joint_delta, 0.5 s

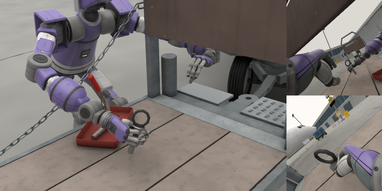R joints 123 38 -105 61 83 5 90, 820 -166 644, 42 84 -35, 88 -47 -8, 0, tips 13 46 121, 21 48 125, 3 48 123, -12 50 119. L joints 104 47 -59 67 -22 51 100, 701 155 730, 24 -76 -61, -39 50 -77, 34, tips 15 -22 124, 21 -71 126, 4 -72 125, -12 -72 122. Torso joints 123. Camera 1683 -774 1280, -74 52 -42, 59 81 -5

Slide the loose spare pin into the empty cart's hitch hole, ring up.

R567396399522506494601500t508529483i497477487m502494496r500500500 L507526464574501279624500t500500500m500499500
